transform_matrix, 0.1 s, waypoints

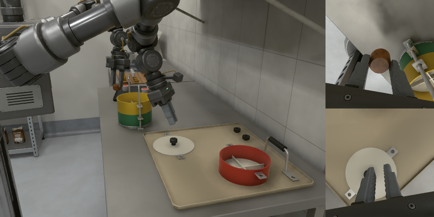R 496 -265 124, 30 -26 -92, -66 -75 -1, 16. L 422 207 139, -13 -9 -99, 55 -83 1, 35. Base. Camera 133 -1055 484, 36 87 -35, 92 -38 0
right matrix: 0.688 -0.660 0.302 0.496 -0.607 -0.752 -0.258 -0.265 0.397 -0.006 -0.918 0.124; gripper: 0.016
left matrix: 0.824 0.551 -0.133 0.422 0.543 -0.834 -0.094 0.207 -0.163 0.005 -0.987 0.139; gripper: 0.035
base: 0.000 0.000 0.000

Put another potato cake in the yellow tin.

right matrix: 0.688 -0.660 0.302 0.496 -0.607 -0.752 -0.257 -0.265 0.397 -0.007 -0.918 0.123
left matrix: 0.800 0.584 -0.135 0.406 0.575 -0.812 -0.105 0.127 -0.171 0.006 -0.985 0.155; gripper: 0.034
base: 0.001 0.000 -0.001
